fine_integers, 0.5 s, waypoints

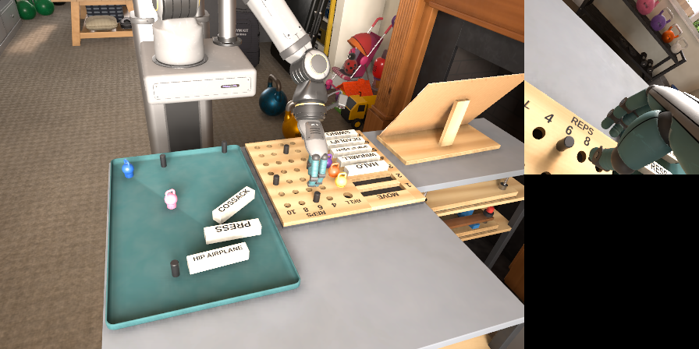R 538 204 88, 0 -2 -100, 98 -21 0, 24, tips 13 21 104, 18 58 105, 4 58 105. Base. Camera 1096 -95 548, -76 26 -60, 29 96 5
53812,20434,8820,24353,19657,-156,2410,1268,2092,10420,1801,5766,10531,360,5759,10489,0,0,0

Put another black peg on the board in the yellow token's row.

61530,-199,8801,26421,16993,-105,2432,1282,2071,10423,1757,5758,10533,358,5739,10482,-7,3,1
